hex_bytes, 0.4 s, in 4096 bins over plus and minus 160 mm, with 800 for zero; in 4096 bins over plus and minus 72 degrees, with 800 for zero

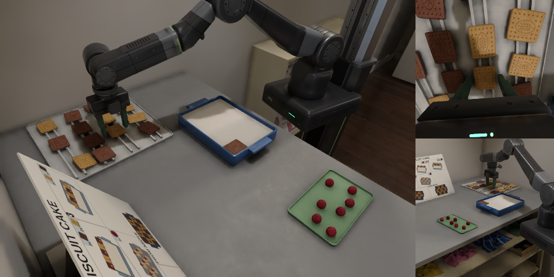R -275 541 691, 0 100 0, 77 0 64, 60. Base. Camera 1419, 3 64 77, 100 -4 0

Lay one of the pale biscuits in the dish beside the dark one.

804808823806809801972800800800
